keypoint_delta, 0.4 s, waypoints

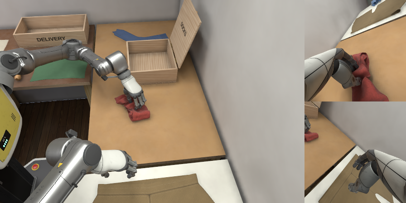R -109 721 313, 0 100 0, 97 0 26, 54, tips 13 16 134, 25 85 136, 7 86 135, -11 86 131. L -83 870 724, 3 100 -4, -72 5 69, 30, tips 15 -28 134, 25 -74 136, 7 -73 136, -12 -74 131. Base. Camera 1697, 1 76 65, 100 -1 0

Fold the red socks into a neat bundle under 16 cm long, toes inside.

R500500500504500501496500499t500500500i500500500r500500500 L500501500510499491490500510t501494500i500509500m500509500r500508500 B500500500
